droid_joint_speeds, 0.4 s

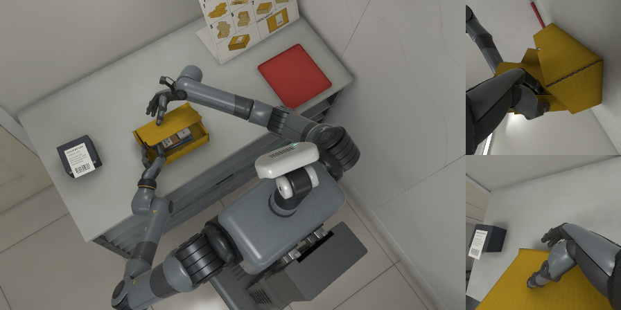R joints 38 13 -33 67 56 -63 66, 625 43 120, -35 78 -52, 77 -8 -63, 84, tips 18 -4 124, 28 97 125, 6 97 125, -17 96 121. L joints 7 50 -56 100 49 28 -92, 549 132 115, 99 -12 -9, 10 99 -14, 2, tips 17 -38 123, 24 -55 123, 6 -57 124, -14 -59 120. Torso joints 779. Base. Camera -35 257 1572, 24 -23 -94, -61 -79 4

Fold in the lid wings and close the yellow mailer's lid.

[0.00, 0.00, 0.00, 0.00, 0.00, 0.00, 0.00, 0.13, -0.003, 0.003, -0.002, 0.000, 0.000, 0.000, 0.000, 0.000, 0.000, 0.000, 0.000, 0.000, 0.00, 0.00, 0.00, 0.00, 0.00, 0.00, 0.00, 0.83, -0.001, 0.026, 0.003, 0.001, -0.015, 0.002, 0.000, -0.009, 0.001, 0.000, -0.008, 0.002, 0.000, 0.000, 0.000, 0.000]
